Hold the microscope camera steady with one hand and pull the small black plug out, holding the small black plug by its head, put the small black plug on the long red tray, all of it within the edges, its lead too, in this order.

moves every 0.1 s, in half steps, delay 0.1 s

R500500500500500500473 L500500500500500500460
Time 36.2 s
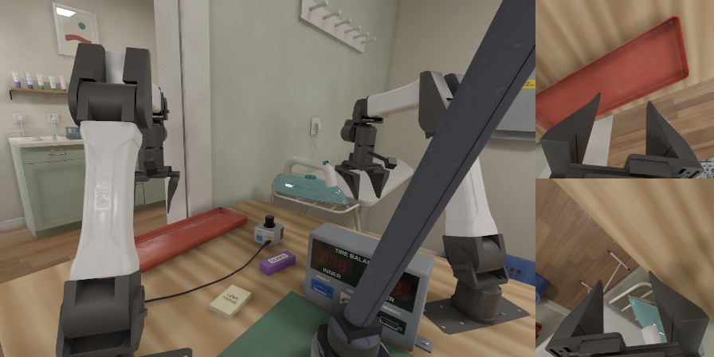C514 R577559432501600496403500475075 L433561395501600498403500475075

R496500500502498502500 L504500500502500498460
R490498498502496504500 L510498502504502496460
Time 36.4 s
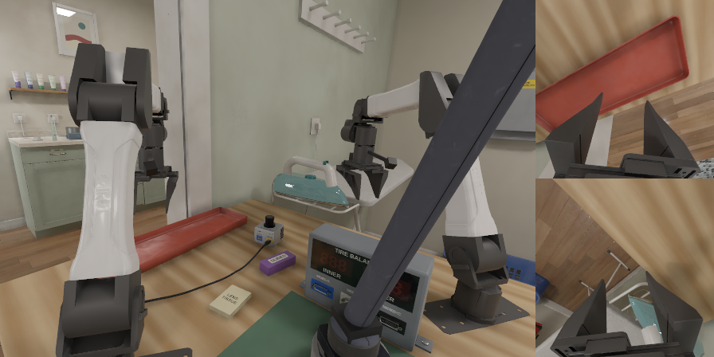C514 R577559432501600496403500475055 L433561396501600498403501475057

R482494493506490508500 L524496503510504492481
R469492487513484511500 L542490502515508485500
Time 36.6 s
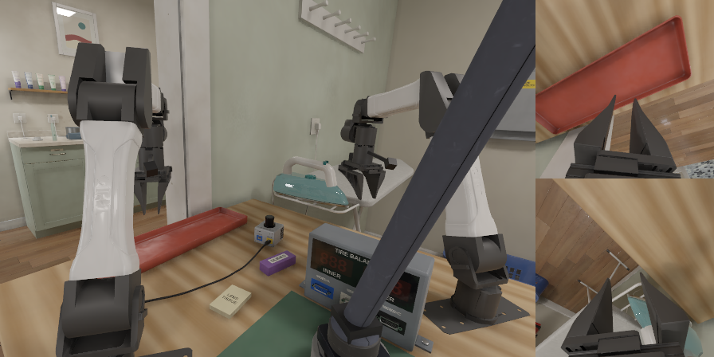C514 R575559432499600497404498473048 L435561396504600500403503476027

R455488484517478515500 L562486503523512481500
R447484480519474519500 L574486505527514477500
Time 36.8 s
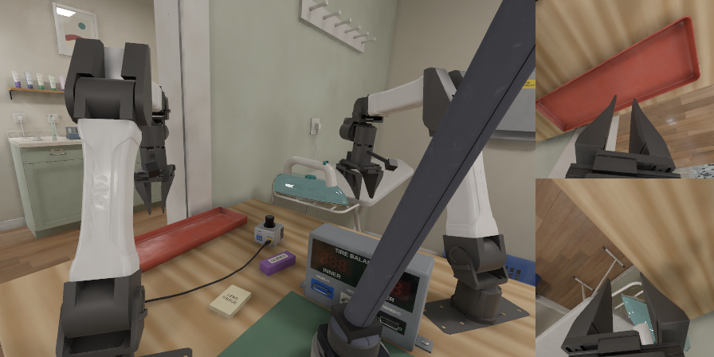C514 R572558431494600502406495466048 L440560396510599506403511479027

R443486481519472521500 L580490504529516475500
R443488479521470523500 L582494500529516473500
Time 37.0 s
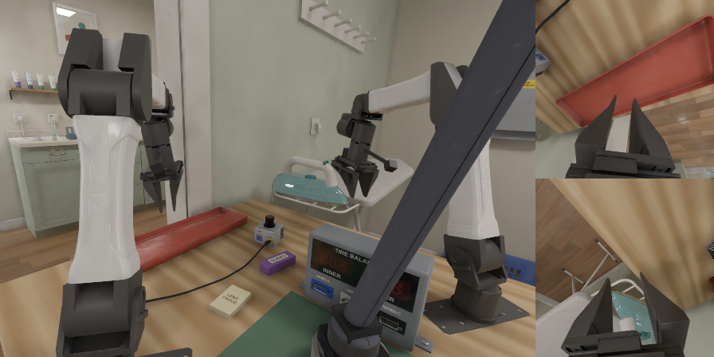C514 R568557430489599506409492460048 L446559397516598513403518483027

R441490481521470523500 L582496500531516473500
R439488479521470521500 L580496500531516473500
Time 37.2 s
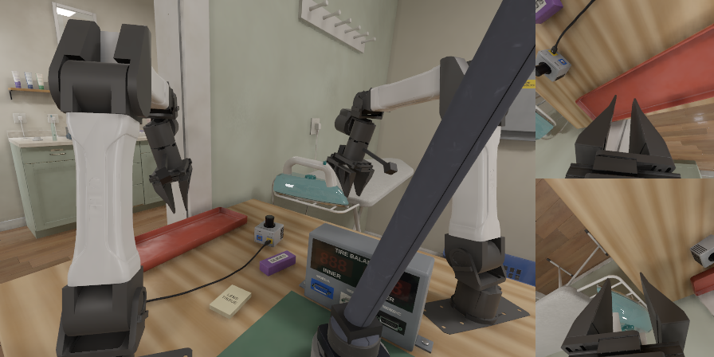C514 R562556428481598511414489451048 L453559397525595520404527490027

R439490479521470521500 L580498502531516473500
R439494479521470521500 L580502504529516473500
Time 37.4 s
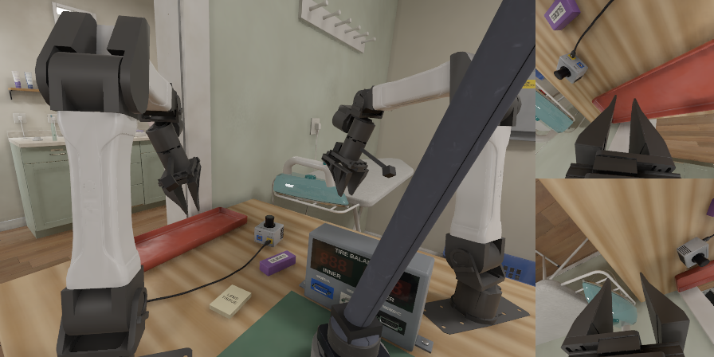C514 R557555426473595515420486442048 L460558397534590528407536498027

R441496479521472523500 L582506504529516475500
R441496477521472523500 L582512504529516475500
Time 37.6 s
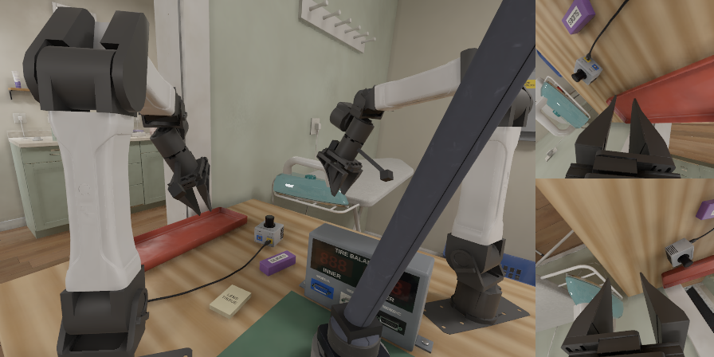C514 R551555424465592518427485434048 L468559398543583534410544507027

R441496477521470523500 L584518502531514473500
R443498479521470521500 L582524502531514473500
